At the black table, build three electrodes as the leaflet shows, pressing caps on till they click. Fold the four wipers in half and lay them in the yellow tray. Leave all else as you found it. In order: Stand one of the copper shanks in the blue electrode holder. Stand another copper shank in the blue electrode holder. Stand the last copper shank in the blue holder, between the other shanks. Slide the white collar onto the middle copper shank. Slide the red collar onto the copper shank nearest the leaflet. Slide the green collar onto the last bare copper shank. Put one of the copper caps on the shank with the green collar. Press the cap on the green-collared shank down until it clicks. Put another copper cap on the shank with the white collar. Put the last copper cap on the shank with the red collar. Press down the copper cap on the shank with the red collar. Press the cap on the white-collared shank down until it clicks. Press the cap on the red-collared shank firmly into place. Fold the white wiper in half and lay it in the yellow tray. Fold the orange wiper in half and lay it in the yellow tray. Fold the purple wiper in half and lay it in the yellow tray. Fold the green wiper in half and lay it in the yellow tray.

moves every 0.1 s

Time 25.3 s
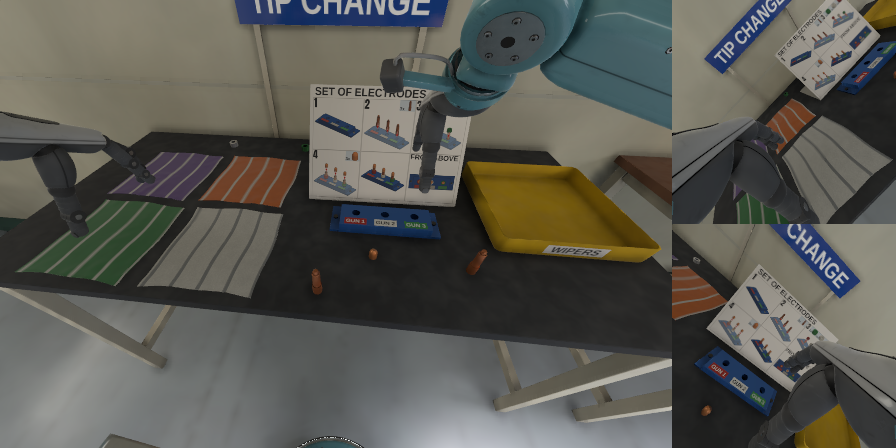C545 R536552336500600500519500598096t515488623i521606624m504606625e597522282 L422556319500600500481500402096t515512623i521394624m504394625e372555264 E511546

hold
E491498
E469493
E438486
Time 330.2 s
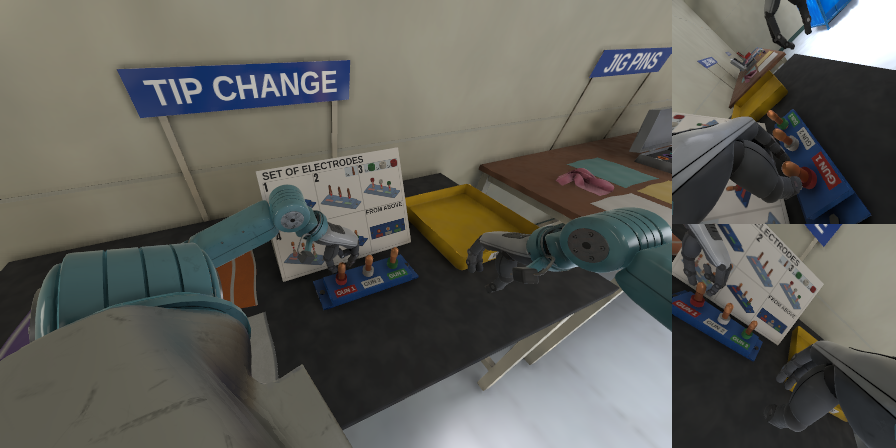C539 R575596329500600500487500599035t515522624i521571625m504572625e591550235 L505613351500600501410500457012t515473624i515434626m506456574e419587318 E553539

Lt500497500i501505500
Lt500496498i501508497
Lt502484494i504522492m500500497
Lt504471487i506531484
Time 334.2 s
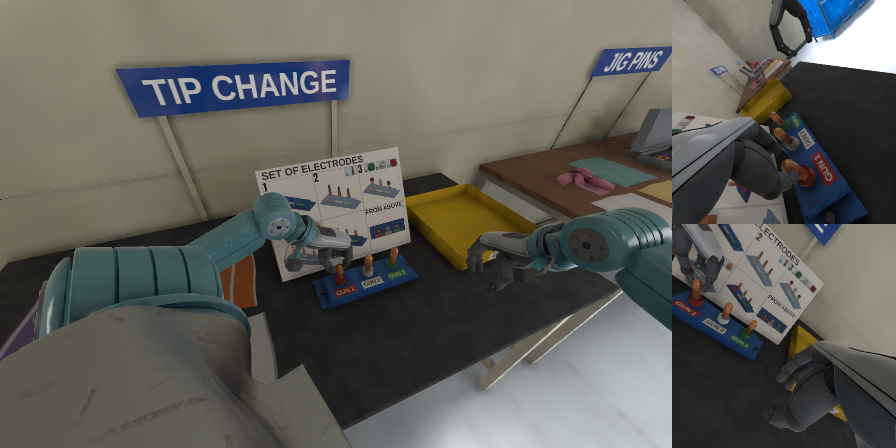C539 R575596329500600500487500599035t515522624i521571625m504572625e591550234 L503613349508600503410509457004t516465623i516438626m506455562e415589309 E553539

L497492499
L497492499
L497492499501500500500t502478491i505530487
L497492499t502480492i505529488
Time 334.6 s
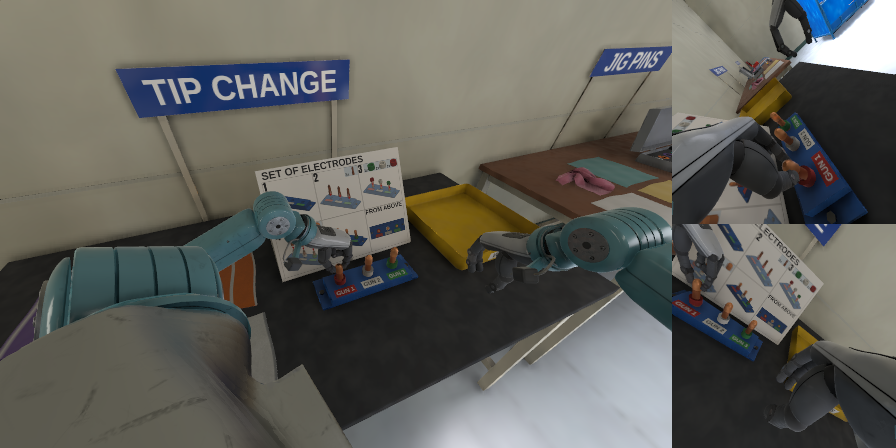C539 R575596329500600500487500599035t515522624i521571625m504572625e591550234 L502612349508600504410509457003t516464623i516437627m506455562e415589309 E553539

Lt502482493i505527489
Lt501484493i503526489
Lt501486495i504525491
Lt501488495i504523491
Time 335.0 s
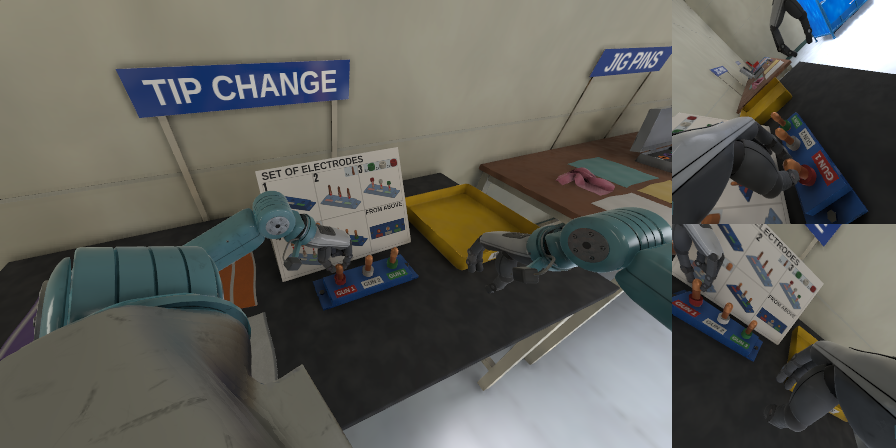C539 R575596329500600500487500599035t515522624i521571625m504572625e591550234 L502612349508600504410509457003t517464623i518436627m506455562e415589309 E553539

hold
Li501523491
Lt502485494i504527490
Lt503477490i506534485
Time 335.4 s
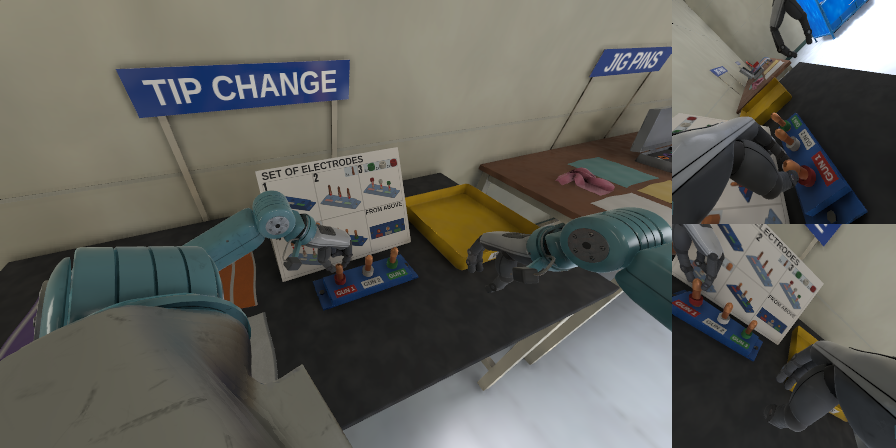C539 R575596329500600500487500599035t515522624i521571625m504572625e591550234 L502611349508600504410509457004t516464623i515436627m506455562e415589309 E553539

L499496500t503476489i507535484
L500498500
L502499501499500501500t503477490i506533485
L504500502499500503500t503478490i506532485
L505500502498500504500t503479491i506530487
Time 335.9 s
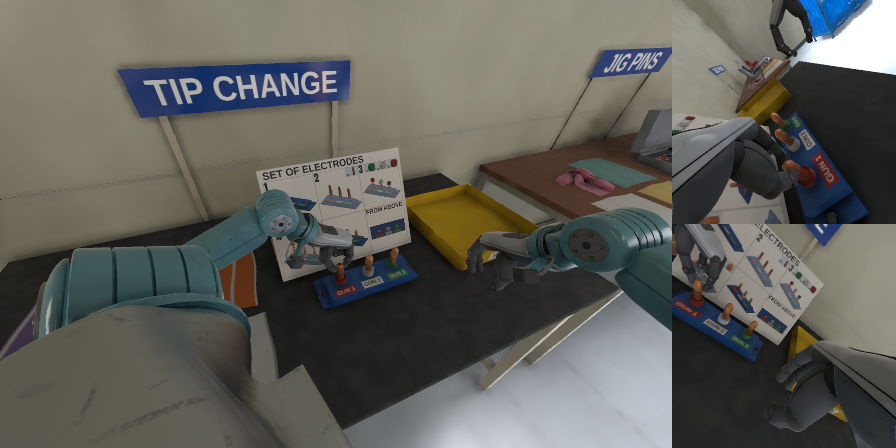C539 R575596329500600500487500599035t515522624i521571625m504572625e591550235 L504612350506600503410507457004t516465623i515438626m507455562e416588312 E553539

L506500503498500505500t502480492i505528488
L504500502498500504500t502478491
L503500502499500503500t502477491i505528488
hold
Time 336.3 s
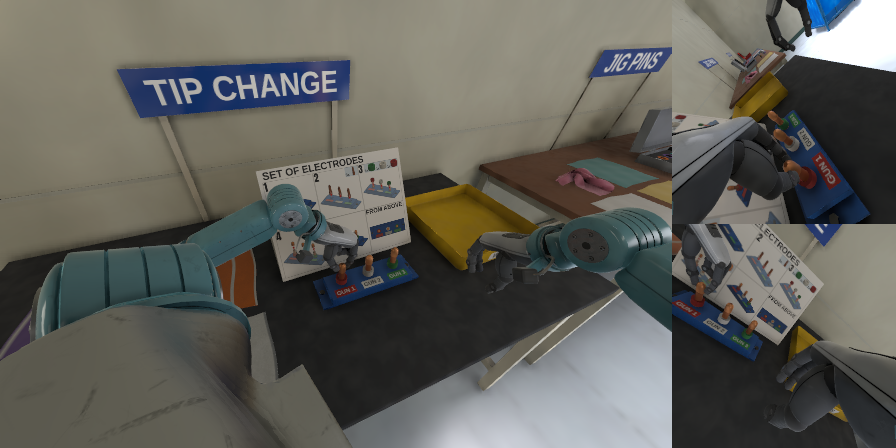C539 R575596329500600500487500599035t515522624i521571625m504572625e591550235 L505612350501600500410501457004t516465623i517438626m506455562e418586318 E553539

Lt503477490i504529487
hold
hold
Lt503476490
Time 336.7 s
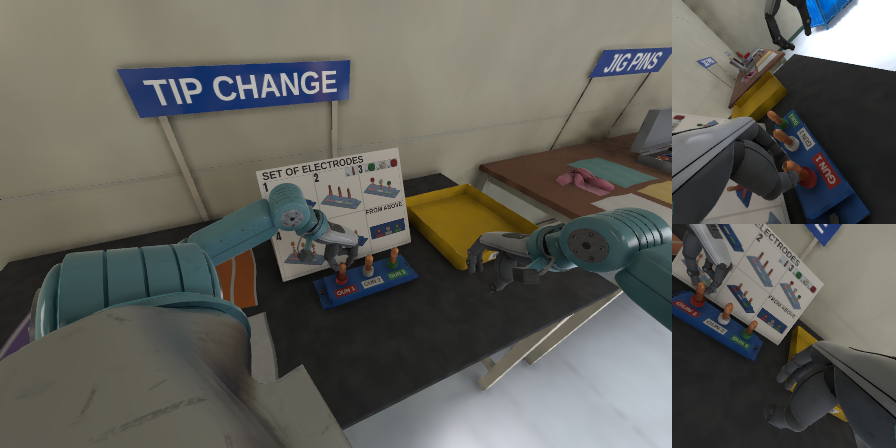C539 R575596329500600500487500599035t515522624i521571625m504572625e591550235 L505612351500600500410500457004t516465623i515438626m507455562e419586318 E553539

Lt504475489i506530486
Lt502487496i503516495
Lt500501500i500501500
Li500499500
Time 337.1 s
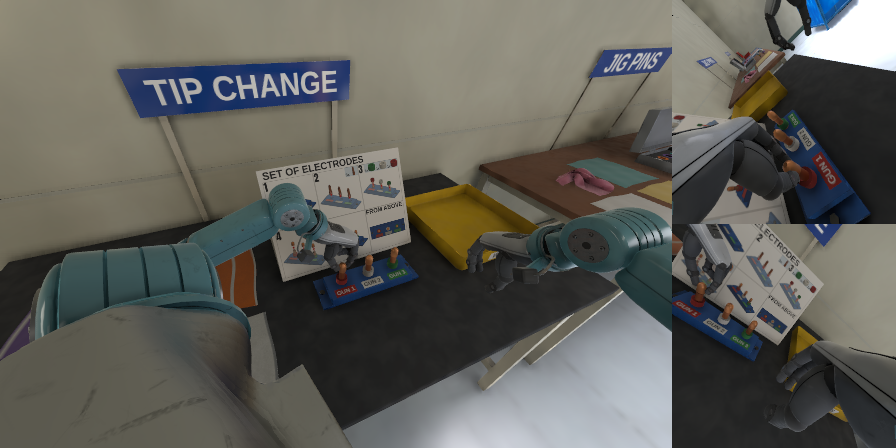C539 R575596329500600500487500599035t515522624i521571625m504572625e591550235 L505612351500600500410500457005t516466623i516437626m506455562e419586318 E553539

Lt500502500i500499500
Lt500501500i500498500
Lt500502500i500498500
Lt500509500i500492499m500501504
Lt500515501i500489499
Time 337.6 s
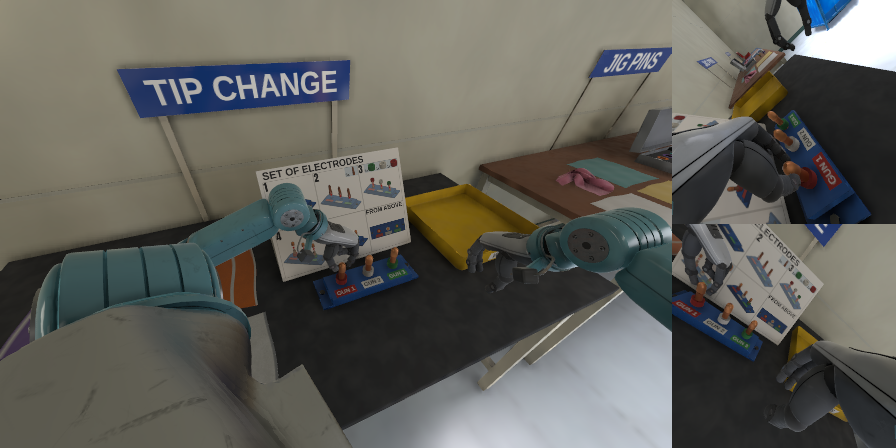C539 R575596329500600500487500599035t515522624i521571625m504572625e591550235 L505612351500600500410500457011t515470623i515433626m506455563e419586318 E553539

Lt500512501i500491499m500501508
Lt500506501
Li500499500m500500506
Lm500500504
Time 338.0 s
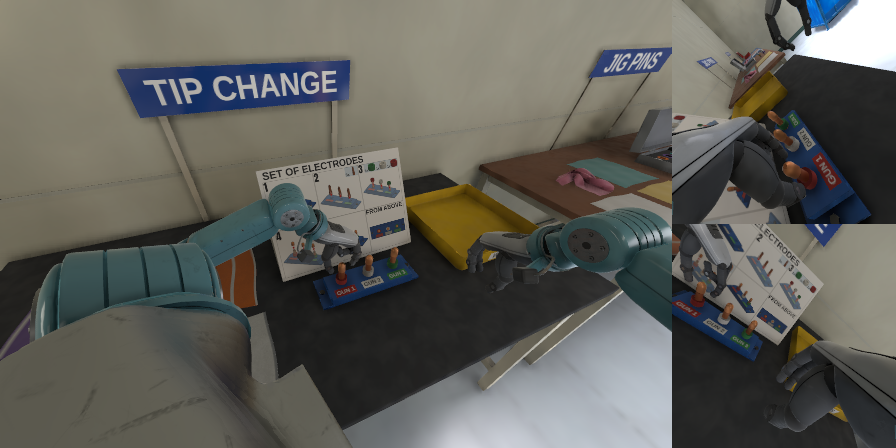C539 R575596329500600500487500599035t515522624i521571625m504572625e591550235 L505612351500600500410500457026t515482624i515425625m506456571e419586318 E553539

Lm500500503
hold
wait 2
L500499500
L500496500
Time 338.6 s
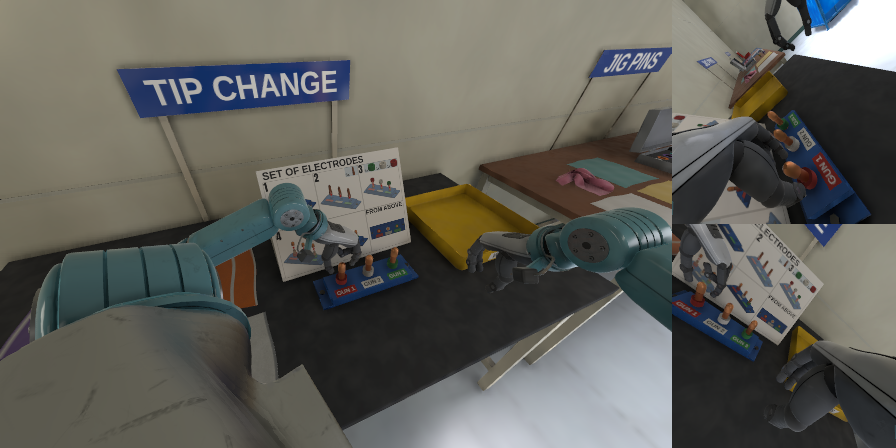C539 R575596329500600500487500599035t515522624i521571625m504572625e591550235 L505612351500600500410500457026t515481625i515425626m506456574e419586318 E553539

L501491500
L501487500
L500484500
L500482500
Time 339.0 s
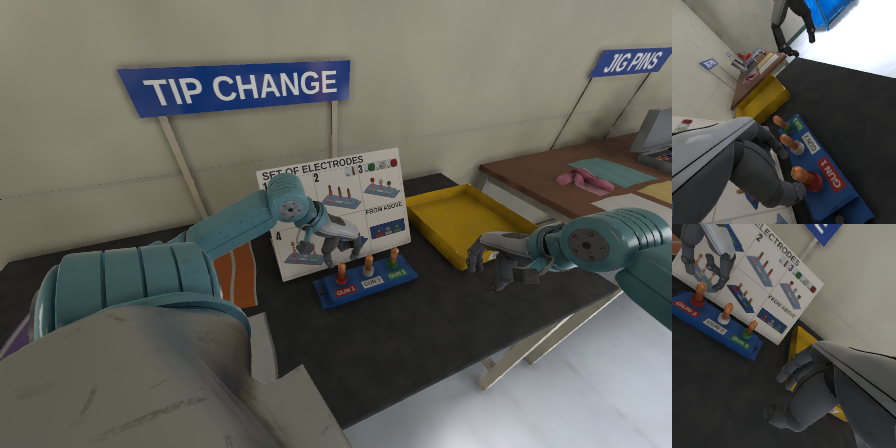C539 R575596329500600500487500599035t515522624i521571625m504572625e591550235 L505606351500600500410500457026t515481625i515425626m506456574e419584321 E553539

L500483500
L500486500
L500490500
hold
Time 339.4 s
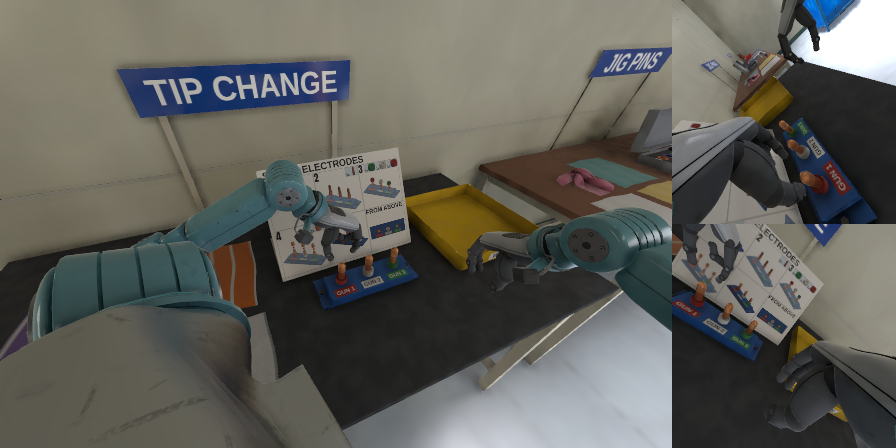C539 R575596329500600500487500599035t515522624i521571625m504572625e591550235 L505601351500600500410500457026t515481625i515425626m506456574e420582324 E553539

hold
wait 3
Lt500501500i500499500m500500501
Lt500507501i501491501m499499512
Lt500518501i503480501m498491532
